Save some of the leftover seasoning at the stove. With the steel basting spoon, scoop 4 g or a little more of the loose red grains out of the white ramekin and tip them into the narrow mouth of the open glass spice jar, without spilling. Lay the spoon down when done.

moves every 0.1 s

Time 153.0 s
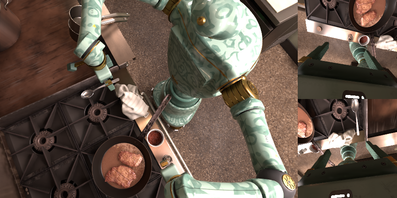C575 R457678322500600500452500588110e461629394 L520669225500600499452501588110e589639226

hold
R501498501 L501498501
R501493501e502492500 L501493501e502491502
R501486501e504485501 L501486501e502483503
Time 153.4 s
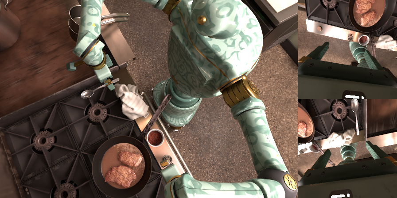C575 R457677322500600501452500588110e461628394 L520668225500600499452501588110e589638226

R501480501e505479500 L501480501e502477504
R501477501e506476500 L501477501e502474504
R501473500e507473500 L501472500e502471505
R501473500e507474499 L501472500e501472505
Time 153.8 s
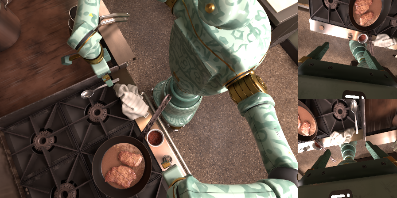C575 R457665322500600500452500588110e464617394 L521656225500600499452501588110e590626228

R500475500e506477500 L500475500e501475504
R500480500e504480500 L500481501e501478503
R500481500e504480500 L500481500e502479502
R500481500e503480500 L500481500e501479502
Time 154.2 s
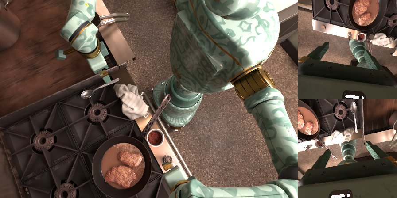C575 R457656322500600500452500588110e466608394 L521647225500600499452501588110e590616229

R500480500e503479500 L500480500e501478502
R500478501e504477500 L500478501e501476502
R500476501e504476500 L500476501e501475503
R501478500e503478500 L500478500e501477502
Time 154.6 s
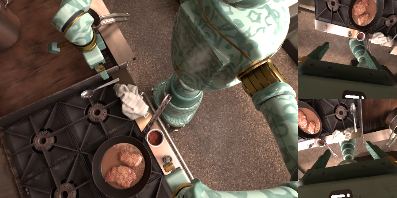C575 R457646322500600500452500588110e468598394 L521638225500600499452501588110e590606230

R501479500e503478500 L500478500e501477502
R500478500e503478500 L500478500e501477502
R500479500e503479500 L500479500e501478502
R500481500e502480500 L500481501e501479501
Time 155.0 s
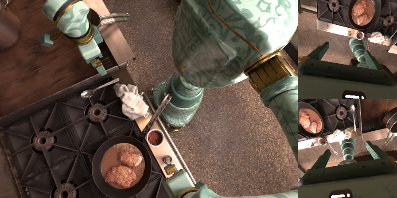C575 R457637322500600500452500588110e469589393 L520629225500600499452501588110e590596231

R500485500e500482500 L500484501e502481500
R500490500e500487500 L500490500e502486500
hold
hold
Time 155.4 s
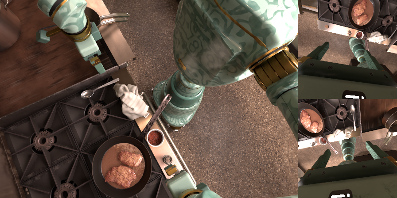C575 R457634322500600500452500588110e469583393 L520626225500600499452501588110e590590231

hold
hold
hold
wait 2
R501501499499502499500
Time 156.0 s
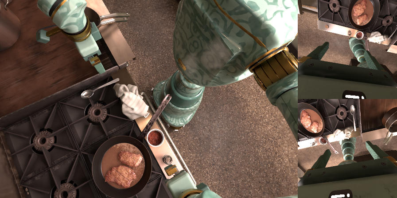C575 R457634322500600500452500588110e469583393 L520626225500600499452501588110e590590231

R503504497498504498500
R504506495497505498500e498502501
R505507494496506497500e498502502
R507508492495509495500e497504503
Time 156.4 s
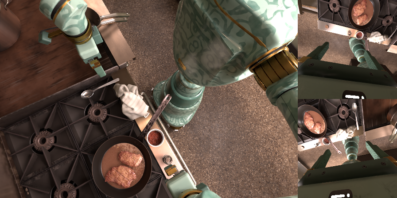C575 R459636320503600496459505591110e468584394 L520626225500600499452501588110e590590231

R509511490494511493500e496507503
R511511488493513492500e496507503
R512512486492515491500e495508504
R514511485492518489500e495508504
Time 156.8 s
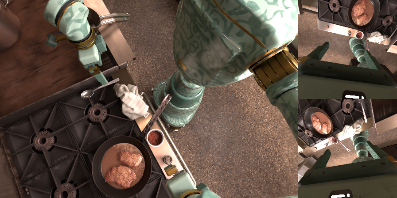C575 R463642315513598485479518596110e467587395 L520626225500600499452501588110e590590231

R517511483492520486500e494511505
R518510482492522483500e494511505
R519509481492525481500e494511506
R519507480493527478500e493514507
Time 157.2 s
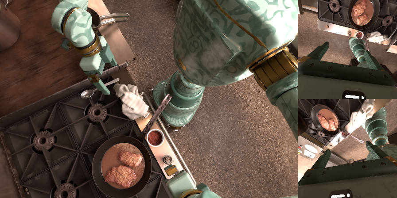C575 R470646307527591467517529594110e464592396 L520626225500600499452501588110e590590231

R520505479493529475500e493515507
R519502478495532472500e494514507
R516499479496533468500e494514508
R513497480497534465500e493517509
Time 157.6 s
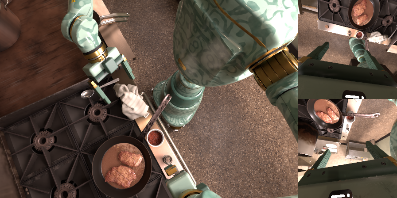C575 R478648297540573445567517572110e462598399 L520626225500600499452501588110e590590231

R509496480499536462500e494516509
R504496482501537459500
R499496484502537456500
R493497486503537454500
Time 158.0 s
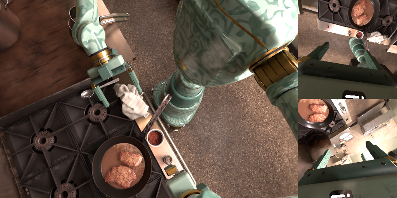C575 R480647289540549423591466526110e459604402 L520626225500600499452501588110e590590231

R487500489503536452500
R482504493504536451500
R477508497504537450500
R475513502504537450500
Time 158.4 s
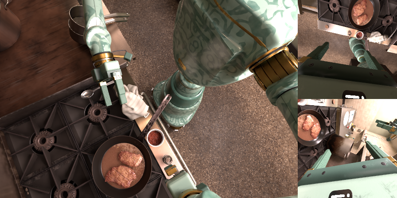C575 R474648285525532409555418486110e458611406 L520626225500600499452501588110e590590231

R473519507504536450500e497519511
R472525512503536452500e499516509 Le499500500
R472529517502536454500e499513510
R475533521502536455500e500515508
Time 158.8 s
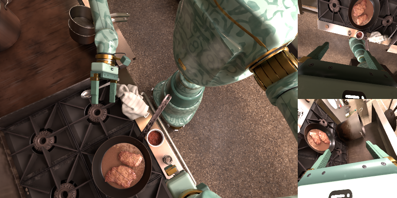C575 R460659290490530405463410475110e457619411 L520626225500600499452501588110e590590231

R478535525502535458500e500514509
R481537530501535462500e500512510
R485540534501534465500e501514507
R488537535501533468500e501511508
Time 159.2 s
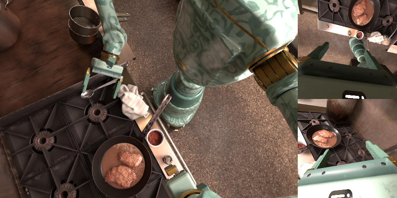C575 R453673301468543416418443503110e457625415 L520626225500600499452501588110e590590231

R492536537501532471500e501509508
R495535538501531475500e501508507
R499531537502530479500e501508505
R501528536502528481500e502510504
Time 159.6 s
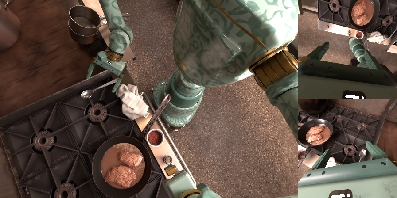C575 R450690319452562438415482549110e458629418 L520626225500600499452501588110e590590231

R502525534502525484500e502509505
R504522532502522487500e501505505
R505518529502520490500e501505504
R505515526502517492500e501504503
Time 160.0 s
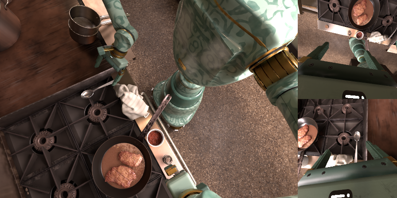C575 R451700333448574458434497575110e459633421 L520626225500600499452501588110e590590231

R505512522502515493500
R504509518502512495500
R504506514501509496500
R503504510501506497500
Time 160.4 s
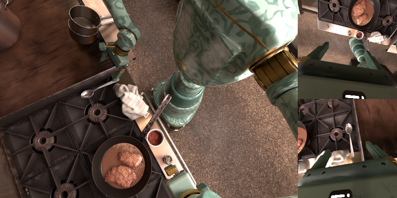C575 R453704341447579468448499585110e459634422 L520626225500600499452501588110e590590231

R502503506501504499500
R501501503
hold
hold
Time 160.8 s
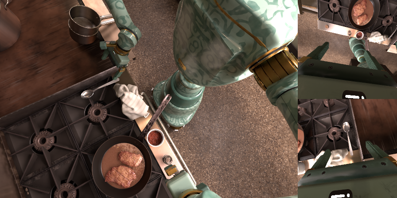C575 R453705343447580472452500588110e459635422 L520626225500600499452501588110e590590231

R499501500500500500496 L501504503500500501500
R499502499500500500489 L501510505499501503500
R499503499 L502520509498502505500
R498504498500500500489 L502530514498503507500
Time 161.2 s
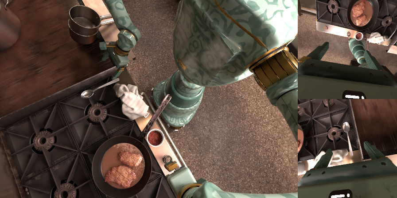C575 R453706343447580472453500588099e459635422 L521630227496600497453500588110e593593230

R497506498 L503539518497503509500
R496508498500500500485 L503544520496504510500
R494510497 L503547522496504511500
R493512496499500500486 L502548523497504511500
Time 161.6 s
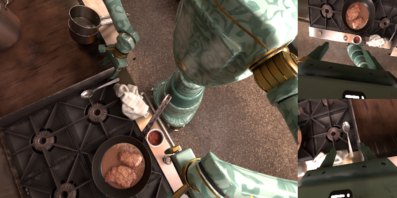C575 R451709342447580472453499588073e460637421 L521649235482598492458499591110e602606227

R493514496 L502548522497504511500
R493515496500500500487e500505494 L503547522496504511500
R492517496e500505492 L503547523496505511500
R491518495500500500495 L503548523497505511500
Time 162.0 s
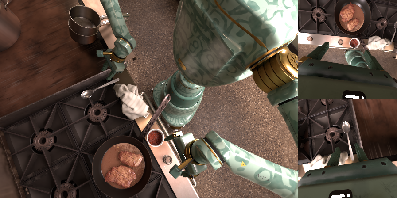C575 R448715340447580471453500588046e460640418 L522667243468594489463499593110e609616226

R492519496 L503548522497504512500
R492519496500500500497 L503547522496504512500
R492520496 L503547523496504511500
R492519496 L503548522496504511500
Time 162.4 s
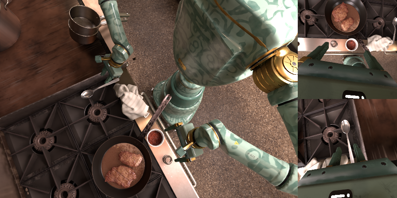C575 R444724338447580472453500588038e461644415 L523688253452586486470499595110e610624226

R493518496 L503549520496504512500e488520498
R494517496 L503549518496504512500e484524499
R495516497 L502550514496504512500e483530501
R495514497 L501551511497504513500e484534504
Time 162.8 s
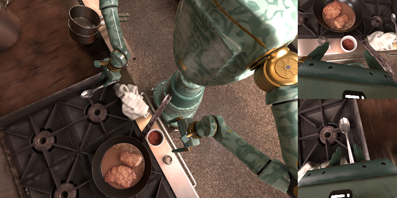C575 R441733336447580472453500588038e462649412 L524712262435574485477500597110e603634226

R496511498 L500552508497504514500e486538507
R497509499499500500497 L500551505497504514500e486539510
R498507499 L500545502497503512500e488535511
R497505499 L500537501498503510500e490530511
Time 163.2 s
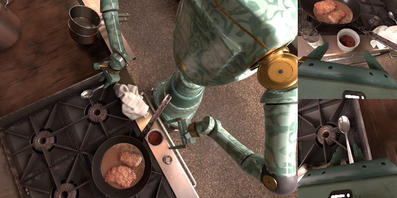C575 R439737335447580471453500588035e463651410 L523733265421560486483500598110e598650230

R499504499 L500526500498502507500
R499503499 L500516499499501504500
hold
L500502500500500501500
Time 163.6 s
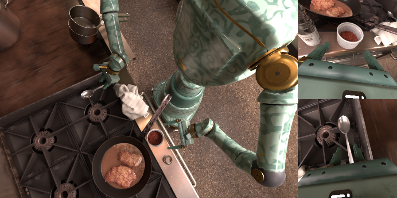C575 R438738335447580471453500588035e463652409 L523740265416553488485500599110e596656232

hold
hold
R500502501 L497500499
R499504500 L492501499
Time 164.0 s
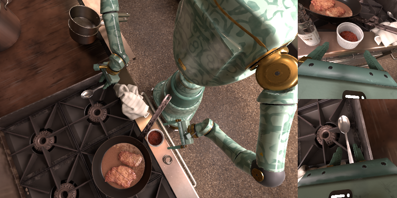C575 R438739335447580471453500588035e463652409 L523741265416553487485500599110e595657232

R499506500500499500500 L484503498
R498507500e500499495 L478504498
R498508500e501501495 L477503498
R498508499 L479503497
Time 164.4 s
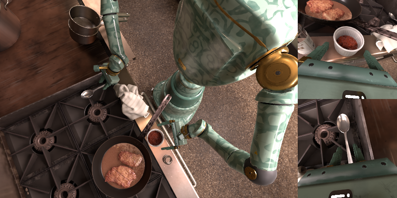C575 R437742335447580471452500588035e464653408 L514742264416553487485500599110e590658233

R500509500 L481502497
R500507501 L484501498
R500505501 L488500499e489500501
R500503500 L491500499
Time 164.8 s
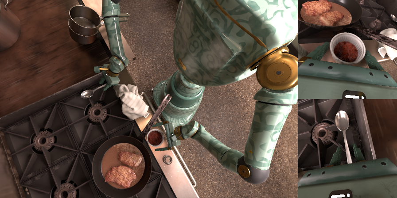C575 R437745335447580471452500588035e465655407 L507743263416553487485500599110e585659234

R500502500
hold
L501500500
hold
R501499500500500500465 L500500500500500500466
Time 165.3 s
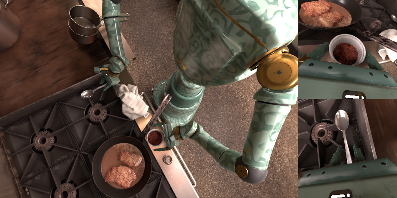C575 R437746335447580471452500588035e465655407 L506743263416553487485500599110e584659234

hold
hold
hold
L501499501
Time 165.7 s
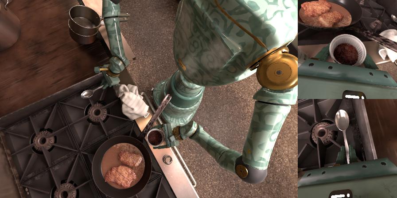C575 R437746335447580471452500588010e465655407 L506743263416553487485500599087e584659234

R500496501 L502496501
R501492501 L505493501
R502484501 L510491502
R503477502 L517490503
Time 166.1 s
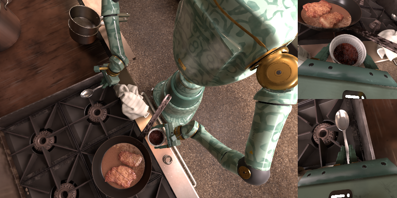C575 R438742335447580471452500588010e464653408 L508741263416553487485500599087e586658233

R505469503e492480509 L522489504
R506461504 L524487504
R510455505 L519481503e516487494
R513452507 L513473502e514482492
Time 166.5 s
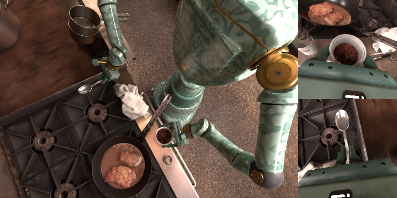C575 R441726337447580470452501588010e461644414 L517735264416553487485500599087e594654231

R514451508 L507464501
R514451509 L504458500
R514455508e497474512 L501458499
R512460507 L501461499
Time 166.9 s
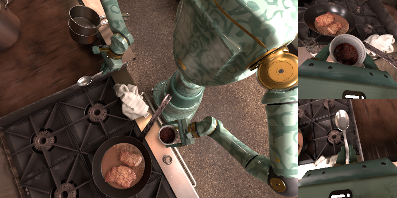C575 R447706340447580470452501588010e459633421 L519719264416553487485500599087e602644228

R510467506501500500500 L501467499
R508474504 L500473500
R505483503 L500481500
R502490502 L500488500e503492499
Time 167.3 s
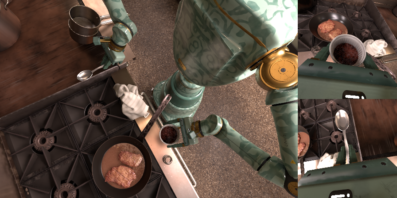C575 R450694342447580471452500588010e459627424 L520707264416553487485500599087e608638227

R501495501
hold
hold
hold
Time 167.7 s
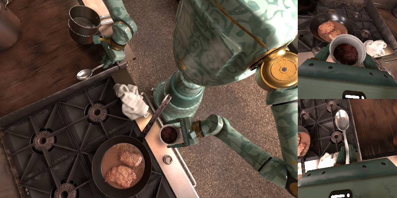C575 R450693342447580471452500588010e459626424 L520706264416553487485500599087e608637227

hold
hold
R501498501500499500500 L495495503503501502500
R500497502 L489490506507501504500
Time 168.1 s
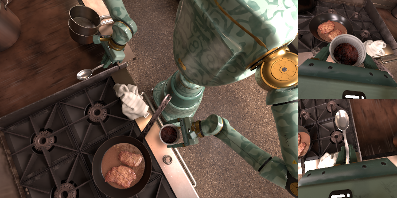C575 R450693342448580471451500587010e459626424 L519705264416552488485498599087e608637227

R499496504500498500500 L482484510511501505500
R499494505501496500500 L477480513514501507500
R499491508502495499500 L475479514516501508500
R499490509502494499500 L474478514517501509500
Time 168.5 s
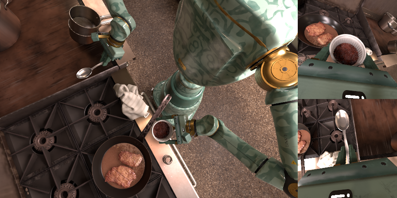C575 R450691344449581469448499585010e460624428 L511699269412547498487480597087e605637227

R497488511502492499500 L474478514517501509500
R497486512502491499500 L475479514516501508500e484504500
R497485512503491499500 L474479514516501508500e483505500
R496485512503491498500 L474479514516501508500e483508501
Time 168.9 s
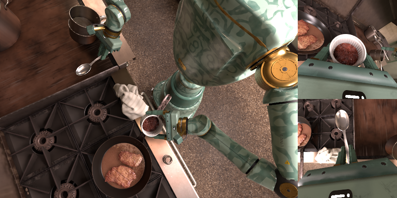C575 R449685349455583466436497577010e462620437 L498689275406533511493452588087e598639226

R495485512503491498500 L475480514517500508500e485512502
R495484512503491499500 L475480514517501509500e488518505
R495484512503490499500 L474479514516501509500e491524507
R495485511503490498500 L474480514516501509500e490528510
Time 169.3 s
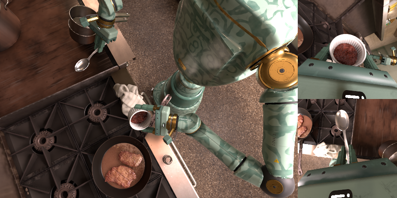C575 R447679354462585464427496568010e466617445 L488682281404519518501434575087e592646228

R494485511503491498500 L474480515516501509500e489531512
R493484511503491499500 L474480514516501509500e489534515
R494485510503491499500 L474480514517500508500e488537519
R494484509503491499500 L475480514517500508500e488539524
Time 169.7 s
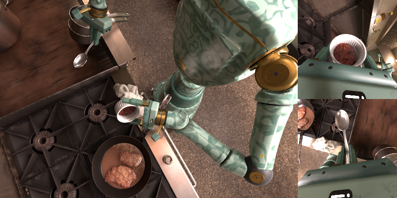C575 R444672359470588463417495556010e470615450 L475672288402500522512417554087e587660234

R493484510503491499500 L474480515516501509500e487541530
R493485509503491498500 L475482514515501509500e487541535
R493485508503490498500 L480486511513500507500e489535533
R493485508504490499500 L487490508509500504500e493526527
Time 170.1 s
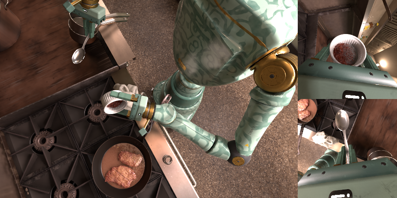C575 R440666363478590463410496543010e471612453 L464665293404484522522409534087e581676248

R493484508503491499500 L494494504504500502500e497514516
R494484507503491499500 Le499505506
R493484507503491499500
R493485505503491498500
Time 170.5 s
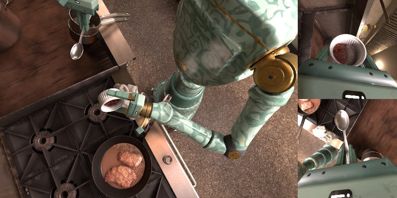C575 R438660365484592464405496531010e472611453 L462664294404482521524408530087e581680252

R493486504503491498500 L498503502497500499500
R493487503503491499500 L495507504492500497500e492492493
R493488501504491499500 L493512505488500495500e488487489
R494489499504491499500 L492515507485500493500e485482487
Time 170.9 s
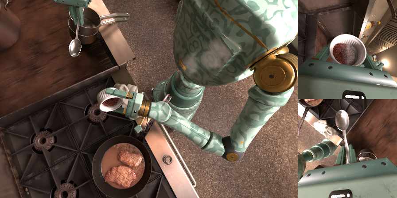C575 R434653367492594468401497515010e470608450 L460667296403488522520411540087e578677249

R495491497504491499500 L491517507484500493500e481479486
R495492496503491500500 L491518507483500492500e479477486
R495494494503491500500 L491518507483500492500e478477489
R496495492504491500500 L491516507484500492500e477477492
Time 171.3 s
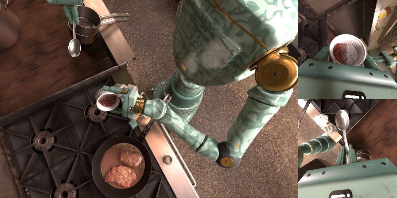C575 R432650366497596471400498503010e468606444 L457674298403503523512420559087e569668244

R497497489504491500500 L491516507484500493500e476478495
R498498487504491500500 L491515507484501493500e476479498
R499501484504491500500 L490513508483501492500
R500503481504491500500 L490512508483500492500
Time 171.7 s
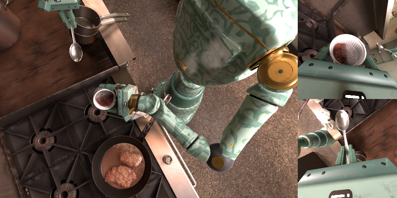C575 R430649360502598478401499487010e464603435 L452682302404521520503438579087e558659243

R501505478504491501500 L490511508484500493500
R501506476504491501500 L490509508484500493500
R502508475504492501500 L490508509483500492500
R503509474504493502500 L490507509483500492500e472478512
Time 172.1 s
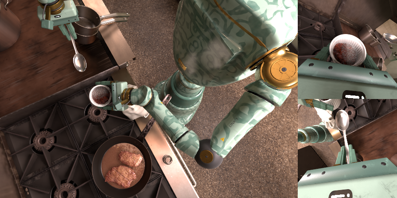C575 R430652349504599485403500474010e461603422 L447686305407535513497460592087e547652247

R503509476504493502500 L490506509484500493500e473479514
R503508479503493501500 L490504509484500493500
R503506482502494501500 L489504509484500493500
R503505484502496501500 L489504509484500493500
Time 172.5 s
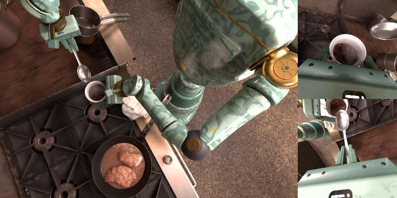C575 R431656340503600491407500464010e459604411 L442689309412547503494484599087e536644254

R502504488502497501500 L491504508487500494500
R502502491501497501500 L494502506490500495500
R502501493
R501501496500499500500 L500499501
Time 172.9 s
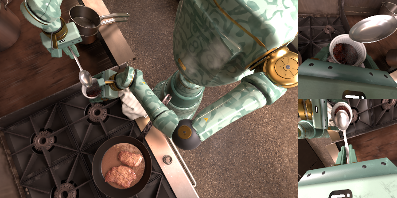C575 R432658335502600493408499461010e459604406 L438691312415553495494500600087e530641261

R501500498 L501499500500500500500
hold
hold
hold
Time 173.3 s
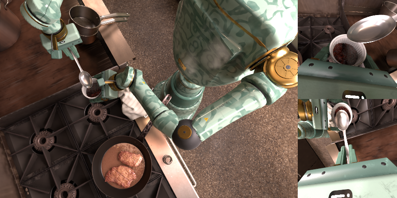C575 R432658335503600493408500460010e459605405 L439691312416553495494500600087e530641261

hold
hold
R502499500
hold
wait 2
